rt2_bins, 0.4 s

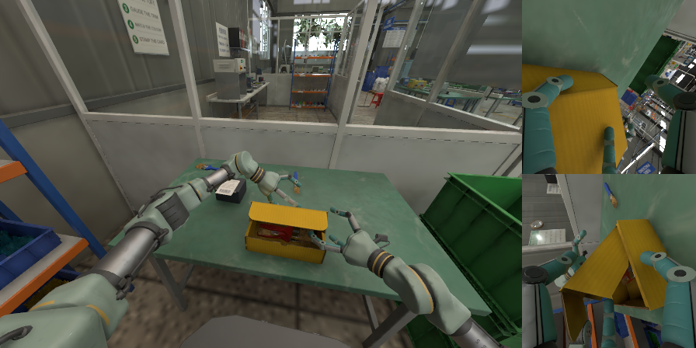R 519 -117 119, 75 61 -26, -51 28 -82, 102, tips 0 -59 147, 51 29 147, -51 30 147. L 639 -2 118, 5 -80 -60, 84 -29 46, 115, tips 0 66 146, 57 -33 147, -57 -32 146. Base. Camera 114 16 560, 83 16 -54, 19 -98 0

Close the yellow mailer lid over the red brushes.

0 127 131 129 128 128 128 68 128 128 128 128 128 128 128 128 128 128 128 128 128 128 128 48 128 128 128 128 128 128 128 127 128 128 128 128
